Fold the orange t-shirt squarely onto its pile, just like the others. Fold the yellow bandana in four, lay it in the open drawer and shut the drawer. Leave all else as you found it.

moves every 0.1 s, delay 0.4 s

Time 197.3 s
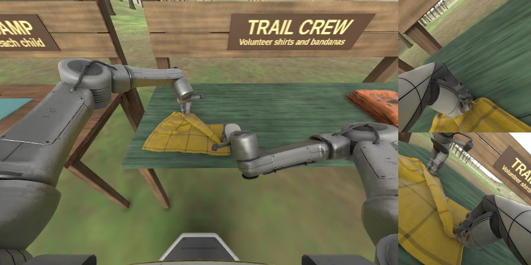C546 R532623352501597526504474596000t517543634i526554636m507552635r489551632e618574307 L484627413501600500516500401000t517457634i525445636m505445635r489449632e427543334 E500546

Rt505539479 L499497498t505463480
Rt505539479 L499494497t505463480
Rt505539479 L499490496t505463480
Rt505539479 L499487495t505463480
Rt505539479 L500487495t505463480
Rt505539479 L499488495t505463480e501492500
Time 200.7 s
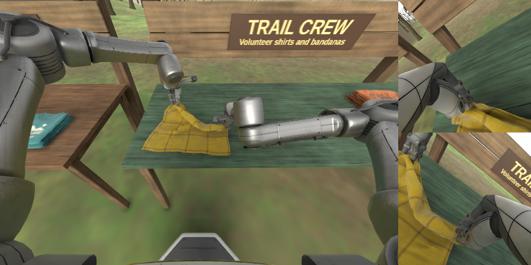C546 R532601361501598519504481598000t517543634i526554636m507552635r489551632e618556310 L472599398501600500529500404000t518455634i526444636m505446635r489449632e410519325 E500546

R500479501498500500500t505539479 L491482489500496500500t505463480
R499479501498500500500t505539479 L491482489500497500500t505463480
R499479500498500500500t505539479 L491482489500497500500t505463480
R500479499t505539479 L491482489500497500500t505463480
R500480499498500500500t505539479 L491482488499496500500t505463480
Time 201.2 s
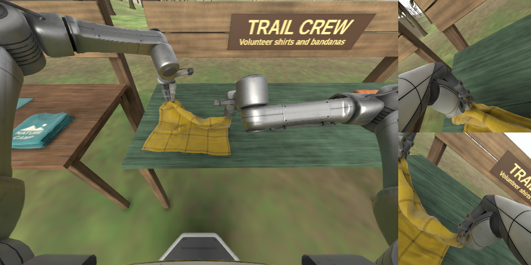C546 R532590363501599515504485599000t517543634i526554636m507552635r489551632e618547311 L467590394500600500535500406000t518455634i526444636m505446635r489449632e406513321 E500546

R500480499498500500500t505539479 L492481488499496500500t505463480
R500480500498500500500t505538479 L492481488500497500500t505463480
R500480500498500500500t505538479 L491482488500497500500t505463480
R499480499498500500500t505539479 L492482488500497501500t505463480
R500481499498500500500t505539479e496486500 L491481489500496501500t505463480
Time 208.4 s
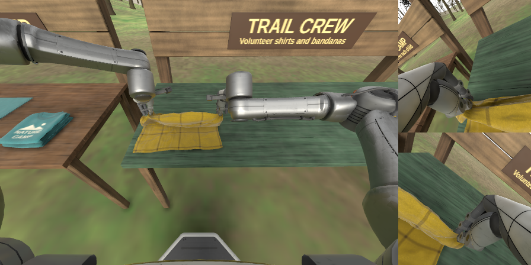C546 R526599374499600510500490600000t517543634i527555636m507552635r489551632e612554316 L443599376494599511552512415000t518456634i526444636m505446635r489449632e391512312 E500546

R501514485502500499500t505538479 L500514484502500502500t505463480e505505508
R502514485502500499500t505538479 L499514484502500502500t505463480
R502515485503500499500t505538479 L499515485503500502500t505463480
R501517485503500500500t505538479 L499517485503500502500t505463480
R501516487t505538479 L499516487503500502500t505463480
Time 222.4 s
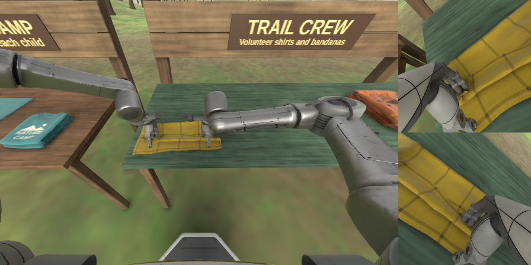C546 R509622353501596473494527596066t512510634i525591635m506592635r489592632e599564322 L446622353502596473506473404065t512490634i525408635m506408635r489408631e381519308 E500546

R501500488e501498500 L501499487
R501499489 L502499486
R501499489 L502499486
R501499489 L502499487
R501500489 L501500487
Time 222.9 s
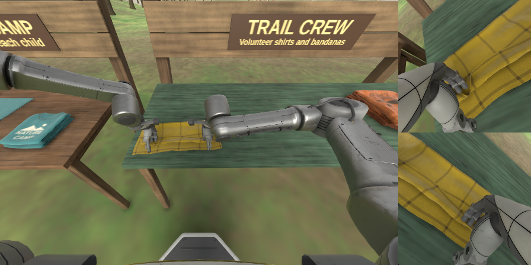C546 R510622347501596473494527596066t512510634i525592635m506592635r489592632e600563322 L446622346501596473506473404065t512490634i525408635m506408635r489408631e380518306 E500546

R501500489 L501500486
R501499488 L501499486
R502499489 L501499487
R502499489 L502499487e500497500
R501500490 L502499487e502498501
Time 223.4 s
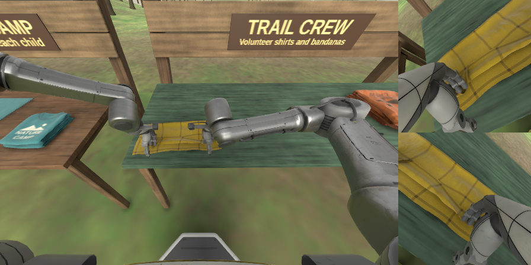C546 R510622343501596473494527596066t512510634i525591635m506592635r489592632e600564322 L447622340501596473506473404065t512490634i525408635m506408635r489408631e379518305 E500546

R501499491 L502499489e501499501
R501499493 L501500492e499500500
R501499495 L500499494
L500499496
hold
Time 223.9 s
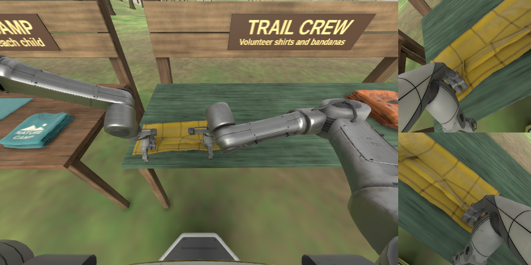C546 R510622337501596473494527596066t512510634i525591635m506592635r489592632e601565321 L447622334502596473506473404065t512490634i525408635m506408635r489408631e378517304 E500546

hold
hold
R500499499
L501498499
R500495499 L501495499
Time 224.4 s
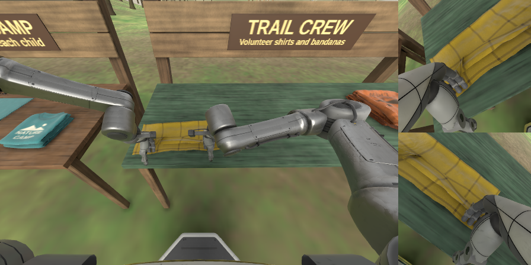C546 R510622335501596473494527596066t512510634i525591635m506592635r489592632e601565321 L447622332501596473506473404065t512490634i525408635m506408635r489408631e378517304 E500546

R500489499 L501490499
R501483500 L501483500
R501480501 L500479502
R500482504 L500482504
R500486506 L500486505
R500491508 L500491509
R500493511 L499493512
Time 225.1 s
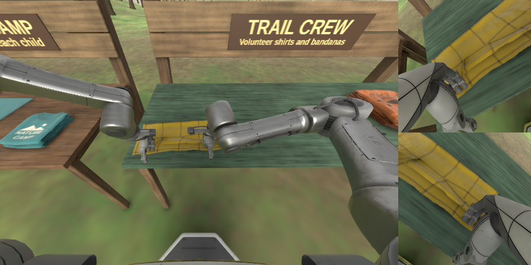C546 R510617335501596473494527596066t512510634i525591635m506592635r489592632e601561322 L447617332501596473506473404065t512490634i525408635m506408635r489408631e377514301 E500546

R499495514 L499495516
R499496517 L498496519e503500504
R499496520 L497496522e504500505
R499497523 L497496526e504502506
R499497526 L497497529e505504508
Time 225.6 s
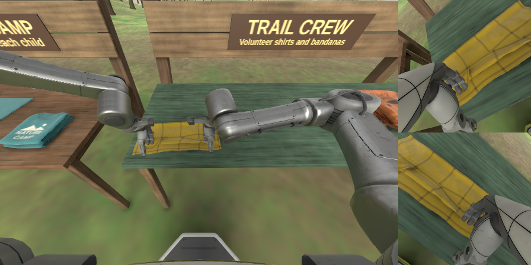C546 R510612340502596473494527596066t512510634i525591635m506592635r489592632e601557322 L447611337501596472506472404065t512490634i525408635m506408635r489408631e376512300 E500546

R499497529 L496498532e506506509
R499498528 L496499531e506506509
R498499526 L496499529e505507509
R498498520 L497498523e505505508
R499499514 L498498516e504504506
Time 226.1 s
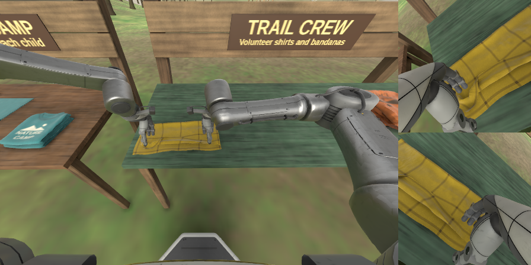C546 R510611353502596472494528596066t512510634i525591635m506592635r489592632e598556324 L445610350501596472506472404065t512490634i525408635m506408635r489408631e379513303 E500546

R501499506 L499499507e503503504
hold
L501499499
R500499499
hold
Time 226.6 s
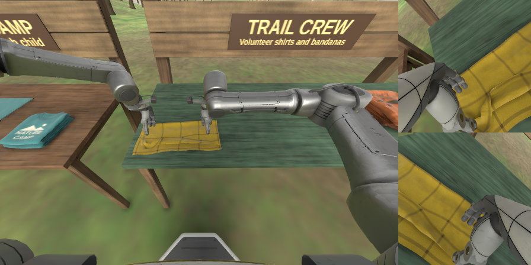C546 R509610363502596472494528596066t512510634i525591635m506592635r489592632e596555325 L444610362502596472506472404065t512490634i525408635m506408635r489408631e381515305 E500546

hold
R502500501t501504500i500497500m500497500r500497500 L499500501501500500500t501496500i500504500m500503500r500504500
R504501504502500500500t501506500i500495500m500495500r500495500 L498501503502500500500t501495500i500505500m500505500r500505500
R506502509503500500500i500495500m500495500 L496501506503500500500t501495500i500505500m500505500r500505500
R507503512504500500500t501505500i500495500m500495500r500495500 L494502508504500500500t501496500i500505500m500505500r500504500
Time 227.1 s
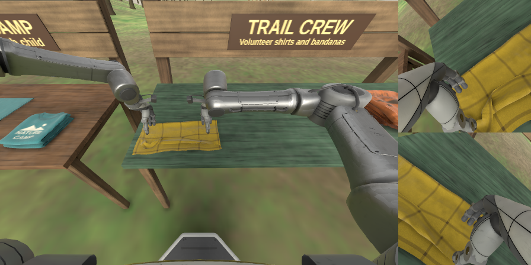C546 R509610364502596473494527596066t512510634i525591635m506592635r489592632e595555325 L443610363501596472506472404065t512490634i525408635m506408635r489408631e381515306 E500546

R509504514505500501500t500505500i500497500m500499500 L492503510506500500500t500491500i500505500m500502500r500503500
R510504516506500501500t501516498i499491499m500496499 L491504511506500501500t500501500i500501500r500501500
R511504517507500500500t500500501i500499500m500499500 L491504512506500501500t500498500i500502500m500501500r500501500
R510504517507500500500t499496500e506502497 L491504512507500501500t500502500i500499500
R510505517507500501500t499493501 L490504512507500500500
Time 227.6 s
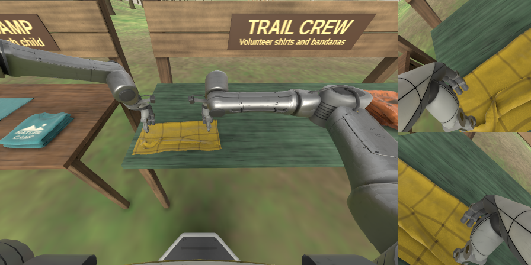C546 R511611368502597476494524597054t513516634i525586636m506586635r489586632e596556324 L442611366502597476506476403054t513484634i525414635m506414635r489414631e380516306 E500546

R510504518507500501500 L490504512507499500500i500499500
R510505517506500501500 L491504512506499501500
R510504517506500501500 L492504512506500501500
R509504515506499500500 L492504511506500501500
R508503513506499500500 L493503509505500500500
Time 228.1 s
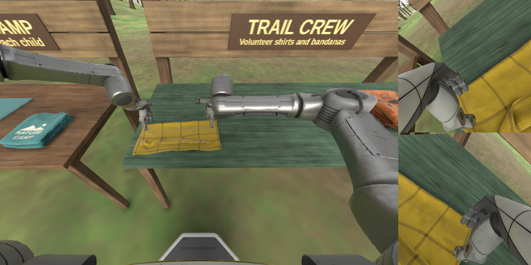C546 R516614378501599488494512599049t513518634i525583635m506584635r489584632e600559322 L436614374501599488506488401050t513482634i525416635m506416635r489415631e378518305 E500546

R506502510504500501500 L494501506504500500500
R505501507503500501500 L496500504503500500500
L499500502
hold
hold
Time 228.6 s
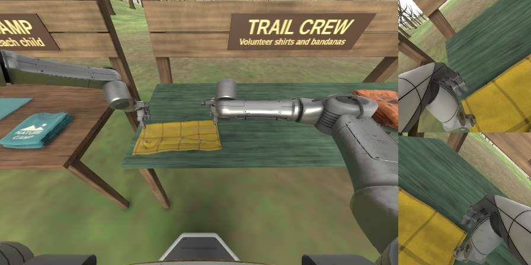C546 R521616387501600498493502600050t513518634i525583635m506584635r489584632e603562321 L432616381500600498507498400050t513482634i525416635m506416635r489415631e378520305 E500546

hold
R500501498 L500501498
R500503497 L501502497
R500505496 L502505497
R500507495 L502507497e505502506
R499509495 L502509497
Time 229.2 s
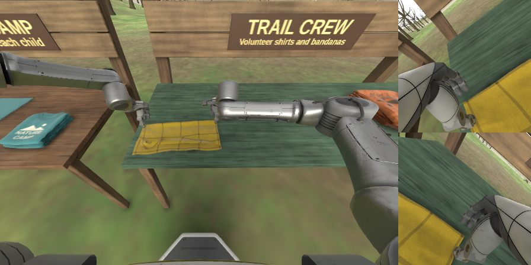C546 R521617389500600500493500600050t513518634i525583635m506584635r489584632e603562320 L431617382500600500507500400050t513482634i525416635m506416635r489415631e377521305 E500546

R499510496 L502510497
R500511497 L502511497
R500511498 L501511498
R501510499 L501509499
R501509499 L500508499
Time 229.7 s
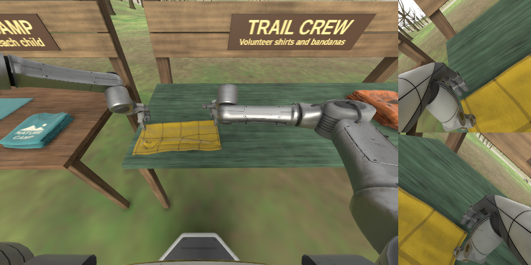C546 R521620387500600500493500600050t513518634i525583635m506584635r489584632e603565320 L431620381500600500507500400050t513482634i525416635m506416635r489415631e378522306 E500546

R501507499 L500506499
R501507498 L501505499
hold
R501502499
Rt500499500
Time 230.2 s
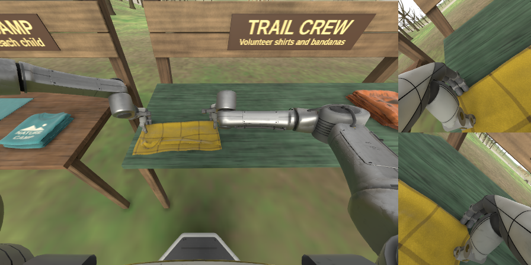C546 R521625387500600500493500600049t513518634i525583635m506584634r489584632e603568319 L432626380500600499507499400050t513482634i525416635m506416635r489415631e379525308 E500546

Lm501499501
Rt500502500i500498500m500498500r500498500 L500501499500500500500t500498500i500501500m501501501r500502500
R501502498t501505500i500495500m500495500r500495500 L500501498t501495500i500505500m500504500r500505500
R501502497i500495500r500495500 L501501496m500504500
R501502496i500495500m500495500r500494500 L501501495t501496500i500505500m500505500r500505500
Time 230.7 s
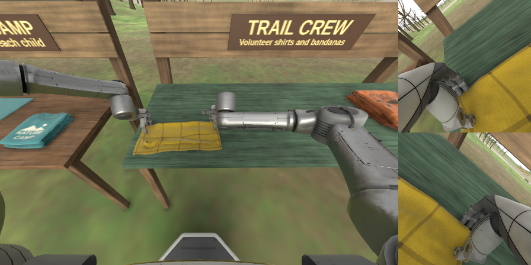C546 R521627387500600500493500600050t513518634i525583635m506584635r489584632e602569320 L432627381500600500507500400050t513482634i525416635m506417635r489415631e379526309 E500546

R501502496t501504500i500495500m500495500r500494500e501498500 L501501496t501496500i500504500m500504500r500505500
R501502496t501504500i500495500m500495500r500494500e501498500 L501501496t501496500i500504500m500504500r500505500
Ri500495500m500495500r500494500e501502499 L501501496i500504500m500504500r500505500
R500501496t501503500i500495500m500495500r500494500 L500501495t501496500i500505500m500504500r500505500
R500501496t501504500i500495500m500495500r500494500 L500501495m500504500r500505500
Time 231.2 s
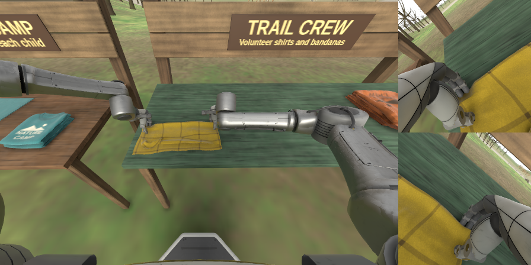C546 R521627386500600500493500600038t514522634i525576636m506577635r489576632e603568320 L432627380500600500507500400039t514477634i525422635m507422635r489422631e379526308 E500546

R501501496i500494500m500495500r500494500 L500501495t501497500i500505500m500504500r500505500
R501501496t501503501i500494500m500495500r500494500 L501501496t500497500i500505500m500504500r500505500
R500501496t500503501i500494500m500495500r500494500 L501501496t500497500i500505500m500504500r500505500
R500501496t501504501i500494500m500495500r500494500 L501501495t500497500i500505500m500504500r500505500
R500502495t501505500i500494500m500495500r500494500 L501501495t500497500i500505500m500504500r500505500
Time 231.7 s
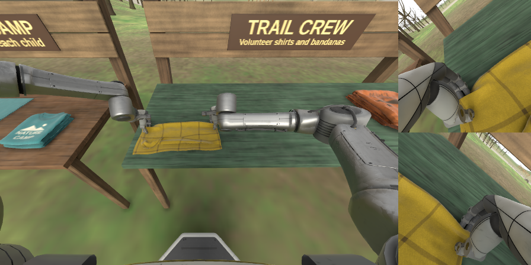C546 R521627385500600500493500600027t515527634i525569636m506570635r489568632e603568319 L432627378500600500507500400028t515472634i525427635m507428635r489430631e378525308 E500546

R501502495t501506500i500494500m500495500r500494499 L501500495t500497501i500505500m500504501r500505500
R501502496t501506500i500493500m500495500r500494499 L500500495t500497501i500505500m500504501r500505500
R500502496t501505500i500493499m500495500r500494500 L500501496t501496500i500505500m500505500r500505500
Rt501506500i500493498m500495500 L500501497t501494500i500506500m500506500r500505500
Rt501506500m500495500 Lt501494500i500506500m500506500r500505500
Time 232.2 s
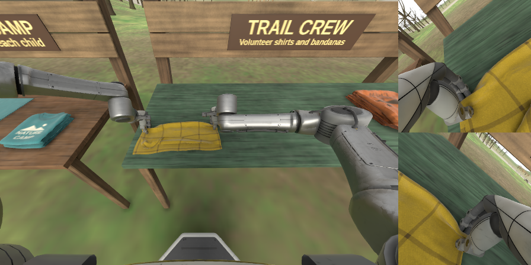C546 R521627383500600500493500600011t516534634i525560636m506562635r489558632e604568319 L432627377501600500507500400017t516467634i525435635m507434635r489438631e378525307 E500546

Rt500502500m500494500 Lt501494500i500506500m500506500r500505500
Rt501510497i498495498m500497498 Lt501493500i499507499m500506500r500504500
Rt503525490i495487494m500493495 Lt501492499i499507498m500507499
Rt505539482i493480490m499489493 Lt502488496i498508497m500504498
Rt506541479i494477488m499487493 Lt503472489i496516493m499509495
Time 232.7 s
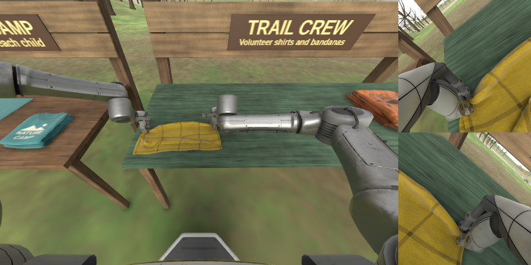C546 R521627382500600500493500600001t516538635i526554636m506556636r489551632e604569319 L432627376500600500507500400005t516462635i525442636m507441636r489445632e377525307 E500546

Rt505541479 Lt505460480i494522489m499513493
Rt505540479 Lt506457478i492524488m499514493
Rt505540479 Lt506457478
Rt505540479 Lt506457478
R501500499t505540479 L501500498t506457478
R501498498t505540479 L501498498t506457478
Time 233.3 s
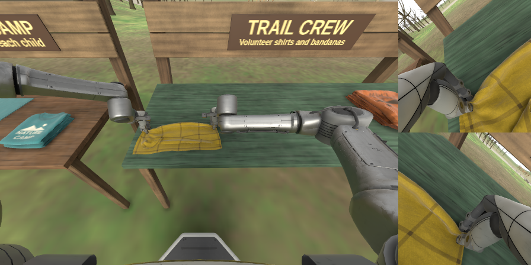C546 R521627382500600500493500600000t517540635i525554636m510556636r489551632e604569319 L432627376500600500507500400000t517460635i526446636m509444636r489449632e377525307 E500546

R501495497t505540479 L501495497t506457478
R500491496t505540479 L500491495t506457478
R500487494t505540479 L500487494t506457478
R500485493t505540479 L500485494t506457478m496514493
R501485494t505540479 L501486493t506457478
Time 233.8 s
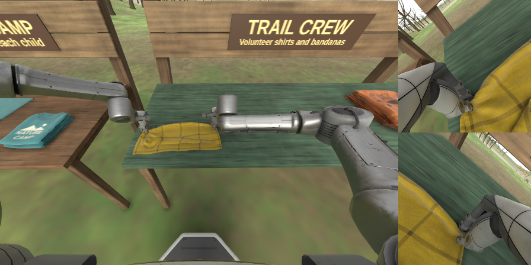C546 R521626382500600500493500600000t517540635i525554636m509556636r489551632e605569318 L432626375500600500507500400000t517460635i526446636m510444636r489449632e377525306 E500546

R501485494t505540479 L501486493t506457478
R501486494t505540479 L501486494t506457478
R501486493t505540479 L501486493t506457478
R501486493t505540479e501490501 L501486493t506457478
R501486493t505540479 L501485493t506457478e501491496
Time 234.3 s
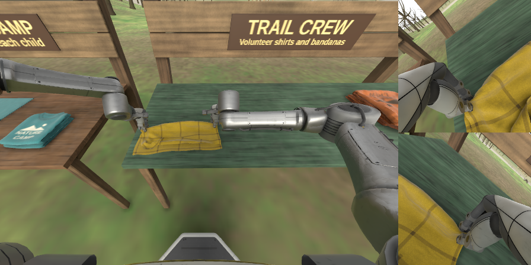C546 R521620379500600500493500600000t517540635i525554636m509556636r489551632e606566318 L432620373500600500507500400000t517460635i526446636m510444636r489449632e375522303 E500546

R501487493t505540479 L502487493t506457478
R501488494t505540479 L502488494t506457478
R501491495t505540479 L501491495t506457478
R501493496t505540479 L501493496t506457478
R501496497t505540479 L501495497t506457478
